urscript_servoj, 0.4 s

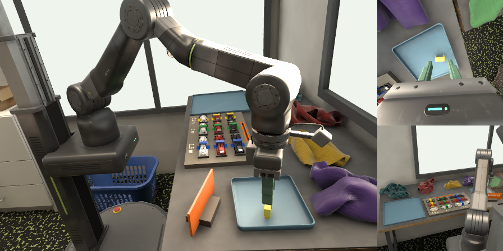R joints 32 63 43 0 74 -12, 618 -421 71, 0 0 -100, -33 -94 0, 39. Torso joints 422. Base. Camera 510 -841 433, -10 90 -41, 99 6 -11
servoj([0.5522, 1.1005, 0.7440, -0.0025, 1.2962, -0.2103])
rq_move(165)
set_torso([0.422])
set_base([0.000, 0.000, 0.0000])

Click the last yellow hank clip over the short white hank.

servoj([0.5507, 1.1026, 0.7547, -0.0024, 1.2831, -0.2085])
